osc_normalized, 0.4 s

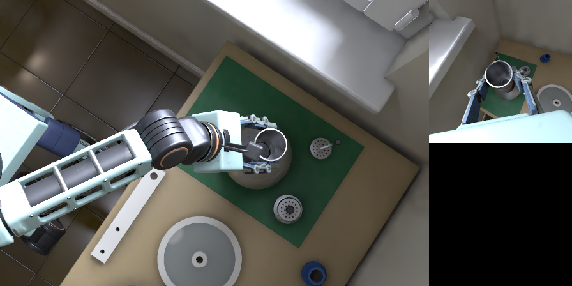R 529 379 320, 49 37 -79, 61 -79 0, 58. Base. Camera 485 252 1345, -4 7 -100, 82 57 1

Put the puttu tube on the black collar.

[0.000, 0.000, -0.056, 0.000, 0.000, 0.000, 0.31, 0.000, 0.000, 0.000]
